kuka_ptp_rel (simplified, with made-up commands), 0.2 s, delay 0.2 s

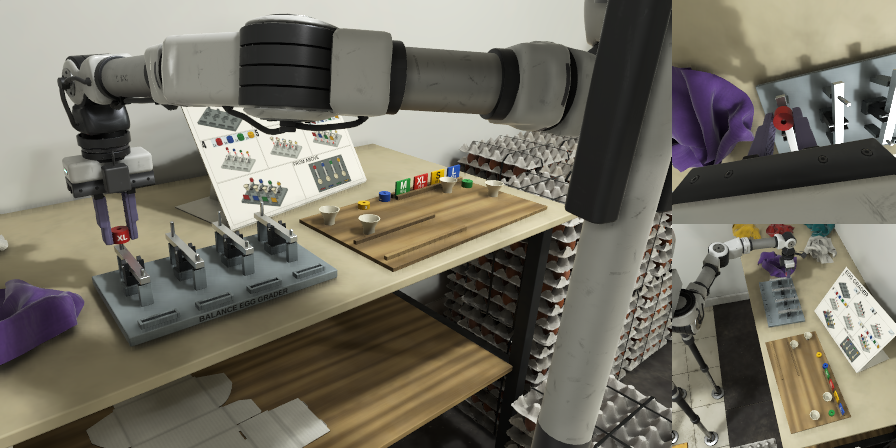R joints -81 96 102 61 79 82 10, 649 513 94, -1 0 -100, 20 -98 0, 25. Torso joints 651. Base. Camera -153 518 423, 84 -38 -39, -41 -91 1

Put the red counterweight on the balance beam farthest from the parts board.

PTP_REL {A1 0.03, A2 -0.40, A3 0.21, A4 -0.02, A5 0.24, A6 -0.38, A7 -0.03}
GRIP(16.3)
